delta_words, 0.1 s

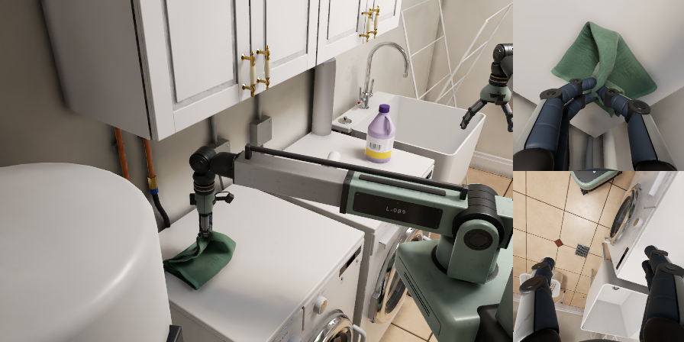R 769 645 1400, 0 100 0, -97 0 24, 126, tips 0 -75 146, 12 74 147, -12 74 147. L -161 831 1078, -5 100 1, 8 1 -100, 0, tips 0 5 145, 12 -10 144, -12 -8 146. Camera 931, -1 50 87, 100 1 0

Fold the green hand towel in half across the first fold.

R right 0 L left 5 down 7 away 16 cw 15 tipleft 3 open 1t500472481i500518491m500525487
